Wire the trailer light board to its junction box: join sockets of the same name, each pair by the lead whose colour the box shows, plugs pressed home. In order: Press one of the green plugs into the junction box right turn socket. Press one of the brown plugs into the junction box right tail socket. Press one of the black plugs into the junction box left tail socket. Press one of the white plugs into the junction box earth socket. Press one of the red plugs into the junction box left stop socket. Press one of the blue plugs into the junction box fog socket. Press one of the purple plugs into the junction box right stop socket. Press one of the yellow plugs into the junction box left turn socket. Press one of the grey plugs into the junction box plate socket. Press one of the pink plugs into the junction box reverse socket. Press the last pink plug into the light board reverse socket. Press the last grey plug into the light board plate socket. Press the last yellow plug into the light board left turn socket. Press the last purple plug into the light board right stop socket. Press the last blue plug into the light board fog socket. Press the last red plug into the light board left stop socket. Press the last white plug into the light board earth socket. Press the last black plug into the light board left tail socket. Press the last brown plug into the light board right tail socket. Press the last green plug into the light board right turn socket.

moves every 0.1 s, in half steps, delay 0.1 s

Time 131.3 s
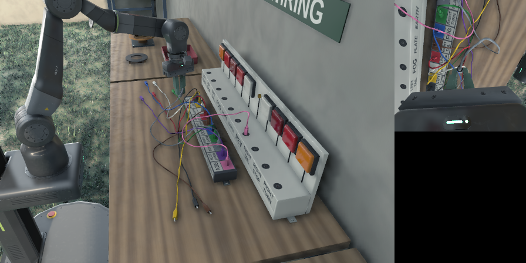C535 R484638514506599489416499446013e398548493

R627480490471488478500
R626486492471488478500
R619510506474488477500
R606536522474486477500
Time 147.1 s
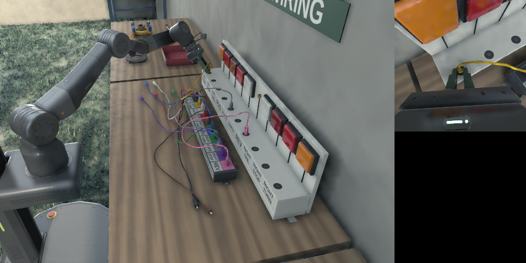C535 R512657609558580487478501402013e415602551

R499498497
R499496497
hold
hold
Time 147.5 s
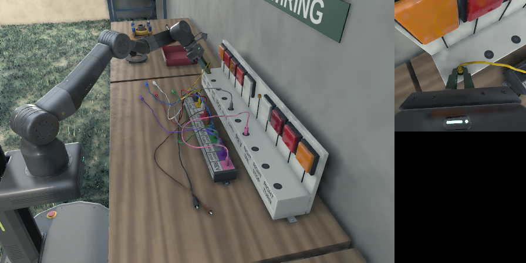C535 R512657609557581487478500402013e415603551

R497496496500500500511
hold
hold
hold
R494490499501502503500
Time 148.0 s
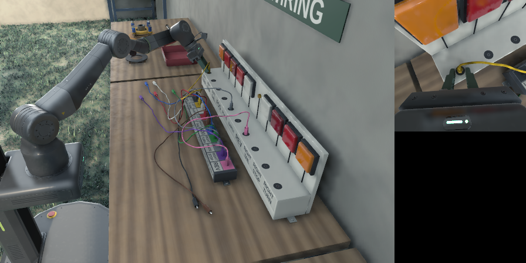C535 R512657609557581487478500402024e415602551

R485476499502504505500
R471456498503506511500
R455434495505510516500
R441428487507514526500
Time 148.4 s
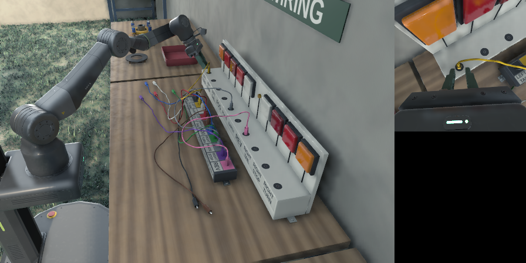C535 R508650609551585487474500403024e414602551

R427430475511520535500
R417450465515524540500
R409476459518526543500
R407502458520526544500
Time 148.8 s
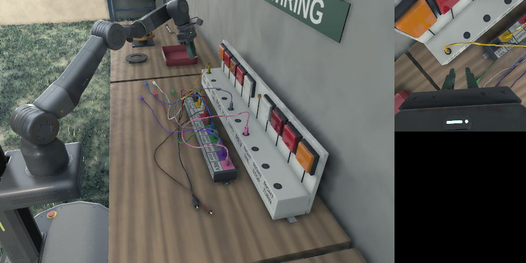C535 R492638604526596489460500408024e412593547

R404520459522526543500
R404528459526526541500
R405530457527526539500
R405530457527526539500
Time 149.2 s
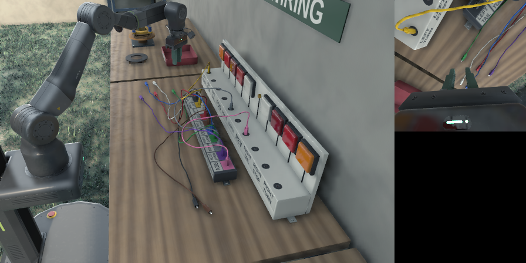C535 R471643595494600505443501418024e406573533

R405530457530526538500
R409532459533524536500
R413536459534524534500
R420544463533526531500
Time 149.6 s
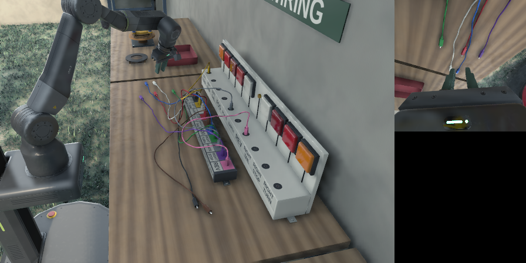C535 R451650586471591530429501430024e401559519

R429552467536526530500
R438558472537526529500
R445564476536524526500
R457558479530520520500
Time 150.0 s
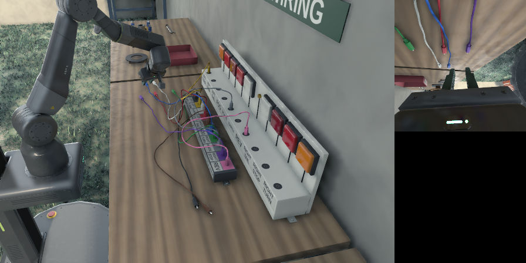C535 R436662580462571559416500446024e401555510

R472540485522514514500
R484522492514508507500
R491510495
hold
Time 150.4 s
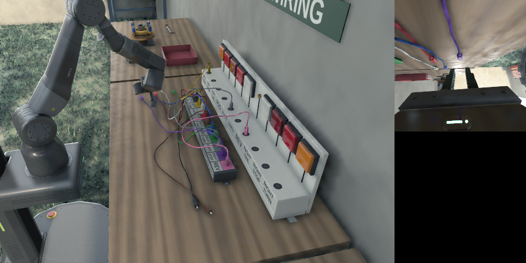C535 R431670578462557573411500454024e407558509

hold
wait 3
R498500499
hold
hold
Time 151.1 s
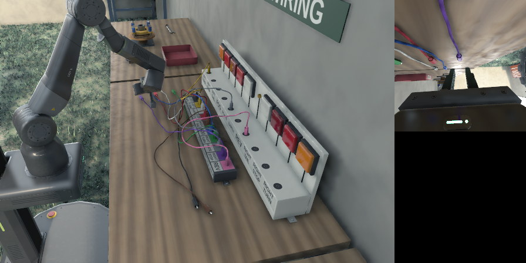C535 R431670578462558572411500454024e407558509

hold
R496508503
R495518506
R494526508
R495530506
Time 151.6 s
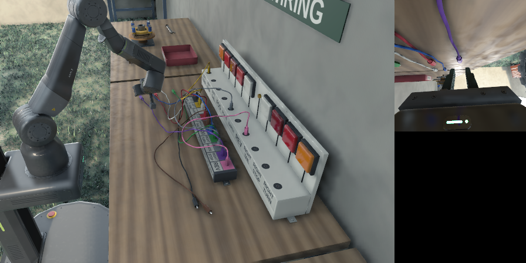C535 R431673579462558572411500453024e408559510

R496528503
R498520499502498501476
hold
hold
